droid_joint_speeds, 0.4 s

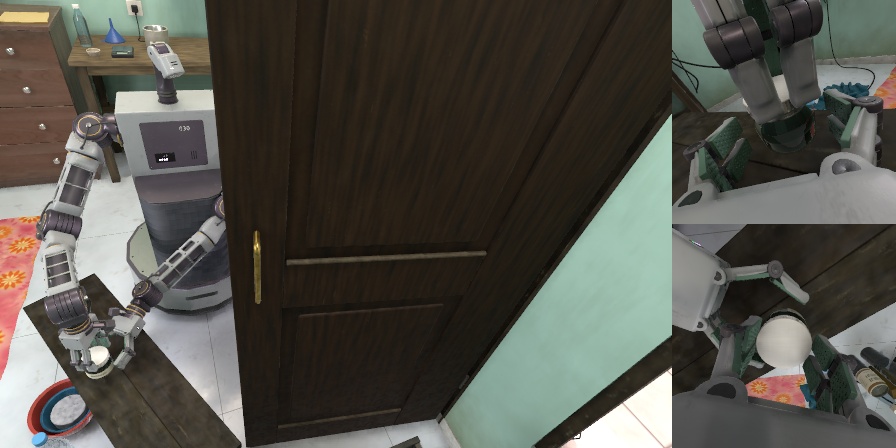R joints 46 25 -29 67 -142 101 126, 688 -314 498, 1 0 -100, 93 -37 1, 66. L joints 45 -15 -78 40 -59 -20 -72, 679 -303 447, 77 -59 -23, -61 -79 -1, 100. Torso joints 5. Camera 1437 14 1562, -68 36 -64, 37 92 12

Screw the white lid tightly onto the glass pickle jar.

[-0.02, 0.09, -0.11, 0.15, 0.13, 0.01, 0.13, 0.54, 0.00, 0.00, 0.00, -0.01, -0.01, 0.00, 0.01, 0.23, 0.000]
